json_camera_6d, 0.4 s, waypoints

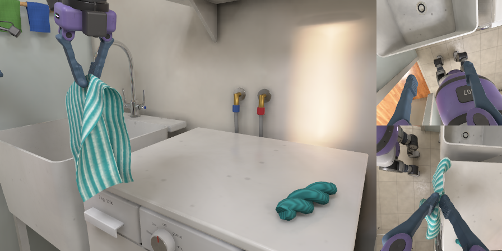R -185 -85 473, -17 87 46, 76 -18 63, 2. L -563 -148 729, 2 97 24, 81 13 -58, 100. Camera 273, -2 -97 -24
{"right": {"position": [-0.185, -0.085, 0.473], "rotation": [-0.628, -0.460, 0.627, 0.758, -0.182, 0.626], "gripper": 0.002}, "left": {"position": [-0.563, -0.148, 0.729], "rotation": [0.589, -0.209, 0.781, 0.808, 0.126, -0.576], "gripper": 0.100}}

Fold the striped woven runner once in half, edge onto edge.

{"right": {"position": [-0.201, -0.078, 0.458], "rotation": [-0.776, -0.407, 0.482, 0.593, -0.211, 0.777], "gripper": 0.001}, "left": {"position": [-0.563, -0.148, 0.729], "rotation": [0.589, -0.208, 0.781, 0.808, 0.125, -0.576], "gripper": 0.100}}
